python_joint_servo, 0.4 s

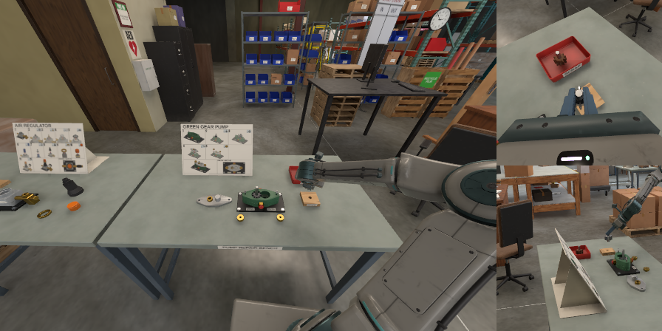R joints 60 41 78 122 -102 56 -80, 602 -70 136, 63 -31 -72, -43 -90 2, 13. Torso joints 484. Camera 10 158 649, 80 8 -60, 10 -99 0
arm.servo_j([1.039, 0.716, 1.360, 2.129, -1.772, 0.972, -1.398])
arm.gripper.move(0.013)
torso.move(0.484)

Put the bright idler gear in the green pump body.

arm.servo_j([1.005, 0.651, 1.507, 2.162, -1.672, 0.937, -1.499])
arm.gripper.move(0.007)
